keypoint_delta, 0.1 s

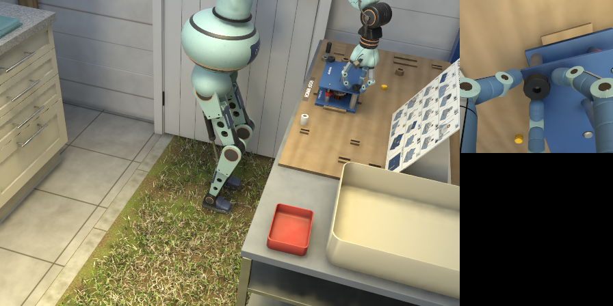R 501 802 1527, -1 100 1, -48 -1 88, 37, tips 0 -26 146, 24 14 147, -23 13 146. Base. Camera 1755, 5 59 80, 100 -8 0

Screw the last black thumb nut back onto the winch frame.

R500500500496500505503500495t500505500i495497499m503498500 B500500500
